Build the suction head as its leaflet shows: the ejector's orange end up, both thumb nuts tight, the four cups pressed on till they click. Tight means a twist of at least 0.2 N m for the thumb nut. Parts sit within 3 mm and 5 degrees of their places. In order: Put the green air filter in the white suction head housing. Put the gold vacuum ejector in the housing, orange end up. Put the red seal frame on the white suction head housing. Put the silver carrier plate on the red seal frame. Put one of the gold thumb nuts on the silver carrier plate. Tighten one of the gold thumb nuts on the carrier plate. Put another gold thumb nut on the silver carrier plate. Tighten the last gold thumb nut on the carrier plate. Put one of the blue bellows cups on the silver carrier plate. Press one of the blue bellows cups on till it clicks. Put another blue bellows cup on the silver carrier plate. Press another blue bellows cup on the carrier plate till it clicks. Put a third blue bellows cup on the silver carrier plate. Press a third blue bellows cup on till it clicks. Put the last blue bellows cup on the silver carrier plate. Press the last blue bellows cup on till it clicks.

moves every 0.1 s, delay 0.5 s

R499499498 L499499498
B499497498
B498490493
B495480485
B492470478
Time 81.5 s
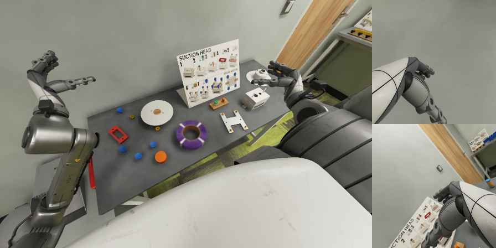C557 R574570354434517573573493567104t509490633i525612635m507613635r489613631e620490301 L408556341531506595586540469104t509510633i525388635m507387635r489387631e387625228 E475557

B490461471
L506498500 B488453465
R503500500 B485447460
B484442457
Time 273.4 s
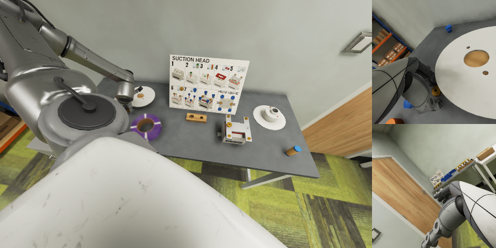C557 R642572221535517592594493466104t509490633i525612635m507613635r489613631e618493154 L408649375500600500585500447041t514478634i526421635m507421635r489456572e392525341 E538557

Li500505500m500505500
Lt500497500i500505500
Lt500497500i500505500m500505500
Lt501497500i500505500m500505500
Lt501496500i500505500
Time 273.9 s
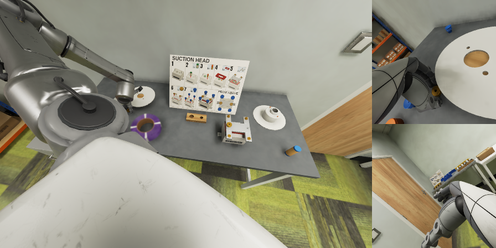C557 R642572221535517592594493466104t509490633i525612635m507613635r489613631e618493154 L408649376500600500585500447032t515473634i526426635m507425635r489456572e392525341 E538557

Lt500501500i500501500m500505500
Lt500498499i500502499m500501499
Lt501492498i499504498m500503498r500500498
Lt501486497i499506498m500503498r500500497
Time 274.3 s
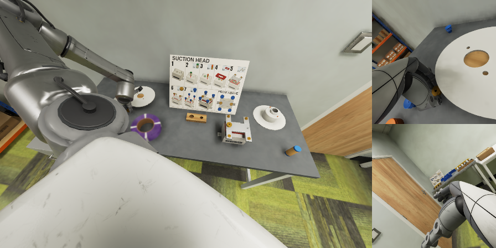C557 R642572221535517592594493466104t509490633i525612635m507613635r489613631e618493154 L408649376500600500585500447022t515470634i526432636m507432635r489456572e392525341 E538557

Lt501490498i499504499r500500497
L499497499t501490498i499505499r500500497
L499494499t500491498r500500497
L500490499t500491498r500500497
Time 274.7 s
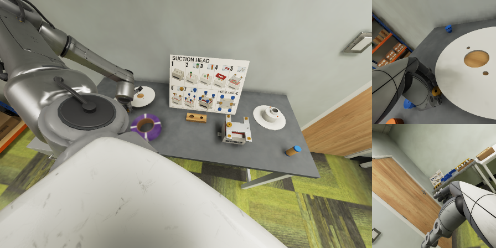C557 R642572221535517592594493466104t509490633i525612635m507613635r489613631e618493154 L408649376500600500585500447020t515470634i526434635m507434635r489456571e392525341 E538557

L500486499t500491498i499506498r500500497
L500485499t500491498r500499497
L500488498t500491497r500499497
L500492499t500491498r500499497
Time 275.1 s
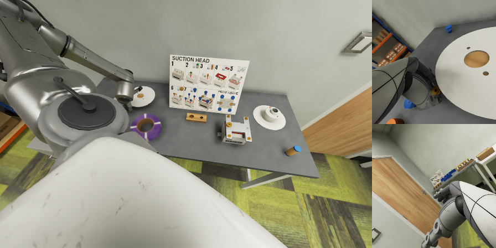C557 R642572221535517592594493466104t509490633i525612635m507613635r489613631e618493154 L408648375500600500585500447018t516468634i526433636m507434635r489456567e391524340 E538557

Lt500490498
Lt500490498m500504499r500499498
Lt500490497
Lt500489497r500498499
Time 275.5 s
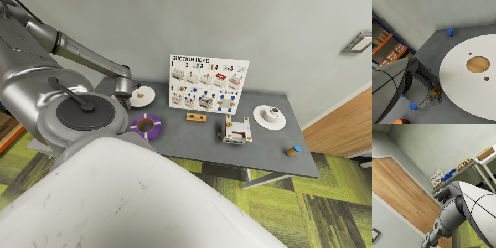C557 R642572221535517592594493466104t509490633i525612635m507613635r489613631e618493154 L408643376500600500585500447018t515468634i526434635m507434635r489456564e389522337 E538557

L502494498500498500500t500489497i499506498m500505498
L507484496500495500500t500489497
L519476493501489500500t500489497
L532473490501482500500t500489497i499507498
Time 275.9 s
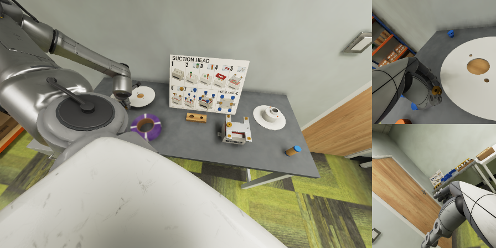C557 R642572221535517592594493466104t509490633i525612635m507613635r489613631e618493154 L408642376500600500585500447018t515468634i526434635m507434635r489455561e388521336 E538557

L543476488500478500500t500487497
L548480487499477500500t500487496e527502529
L550484485499476500500t500487496e534502533
L551485485500476500500t500487497m499506498
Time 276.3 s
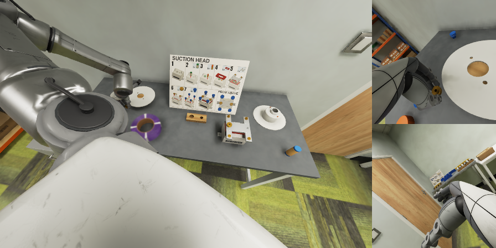C557 R642572221535517592594493466104t509490633i525612635m507613635r489613631e618493154 L412636374500600501589500454018t516468634i526434635m507434635r489453560e387520334 E538557

L551487484499476499500t500488497i499508498
L552488485499476499500t500488497
L552490485500476499500t500487496
L553491485500476499500t500487496e542505524
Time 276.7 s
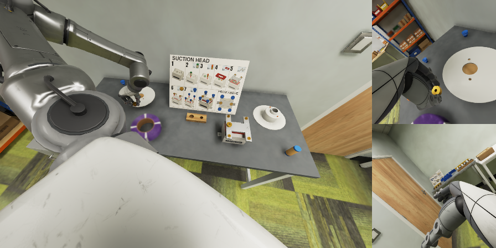C557 R642572221535517592594493466104t509490633i525612635m507613635r489613631e617492154 L431627369500600501599500487018t516468634i526434635m507434635r489453560e397521345 E538557

L553492484499476500500t500487496
L552492484499476499500t500487496
L552493484500476499500t500487496
L551494485500476499500t500487496
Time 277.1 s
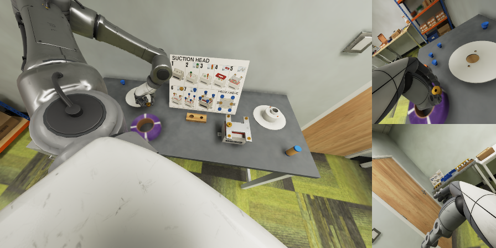C557 R642572220535517592594493466104t509490633i525612635m507613635r489613631e617492154 L453622362500600502598500522018t516468634i526434636m506434635r489453560e412523357 E538557

L552494485500476499500t500487496
L552495484500476499500t500488496e534506509
L552495484500476499500t500488496e533504507
L552495484500476498500t500488497
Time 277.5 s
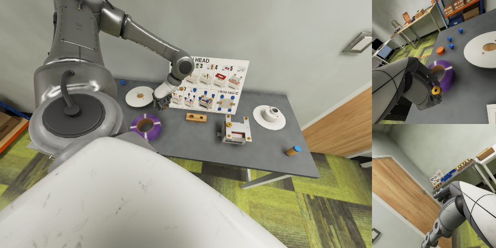C557 R642572220535517592594493466104t509490633i525612635m507613635r489613631e617493154 L473619356499600502586500551017t516468634i526434636m506434635r489453560e425525363 E538557

L553496485500476498500t500487497
L552497485500476499500t500487497
L552497484500476499500t500487497
L552497484500476498500t500487496
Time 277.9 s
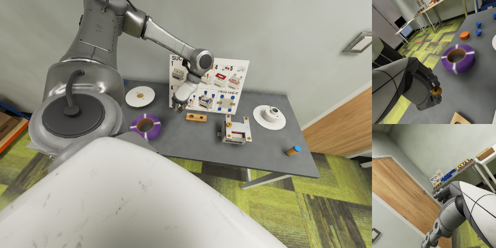C557 R642572220535517592594493466104t509490633i525612635m507613635r489613631e617492155 L498616349498600502560500580018t516468633i526434636m506434635r489453560e443528368 E538557

L552498485500475498500t500487496
L552498485500475498500t500487496e530504499
L552499485500476499500t500487496
L552500485501476499500t500487497
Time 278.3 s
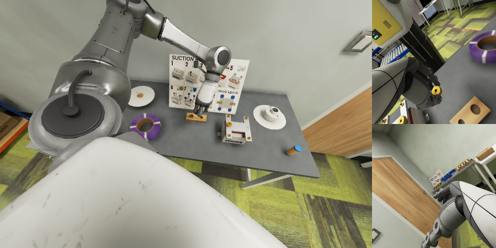C557 R642571220535517592594493466104t509490633i525612635m507613635r489613631e617491155 L521614343497600502528499596018t516468634i526434636m506434635r489453560e456531370 E538557

L552501485501476498500t500487497
L552501485500476498500t500487496
L548503486500478498500t500487496
L541506488500481498500t500487496
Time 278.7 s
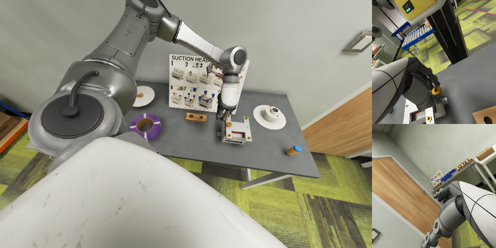C557 R642572220535517592594493466104t509490633i525612635m507613635r489613631e617492155 L543614336496600501493499600017t516468634i526434636m506434635r489453560e469533370 E538557

L530509491500486498500t500487496
L515511495500492499500t500487496
L505510498501496499500t500487496
L500506500t499490498i498507498m500504498
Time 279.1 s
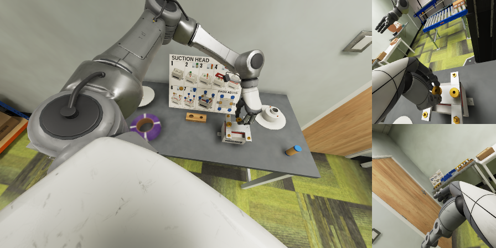C557 R642572220535517592594493466104t509490633i525612635m507613635r489613631e616492155 L565615330496600500460498592017t516468634i526434636m506434635r489453560e482534367 E538557

Lt499492498i498505498m500503498
L498500500500500499500t499492498
Lt499491498
Lt499491498
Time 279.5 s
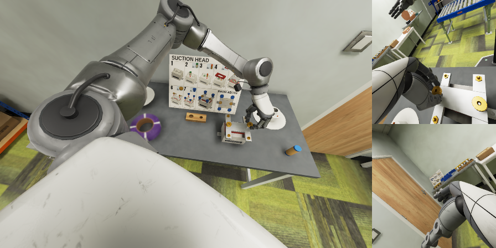C557 R642572220535517592594493466104t509490633i525612635m507613635r489613631e616492155 L574619327496600500448498585017t516468634i526434636m506434635r489453560e487536366 E538557

Lt499491498
Lt499491497
Lt499491497
L498499500t499491497
